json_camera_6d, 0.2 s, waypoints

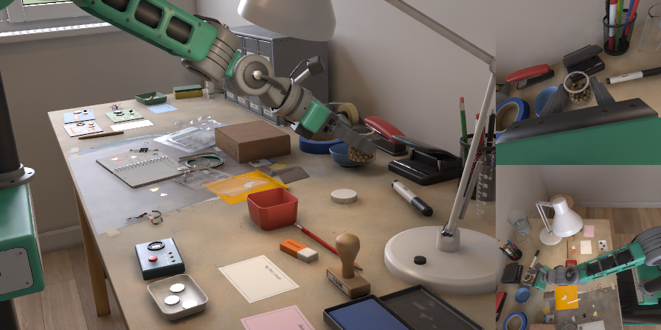R 216 -45 1076, 83 42 37, 21 38 -90, 52. Camera 403, -7 -94 -33
{"arm": {"position": [0.216, -0.045, 1.076], "rotation": [0.519, -0.825, -0.224, 0.209, 0.377, -0.902], "gripper": 0.052}}

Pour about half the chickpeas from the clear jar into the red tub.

{"arm": {"position": [0.175, -0.061, 1.043], "rotation": [0.580, -0.662, -0.474, 0.020, 0.594, -0.805], "gripper": 0.044}}
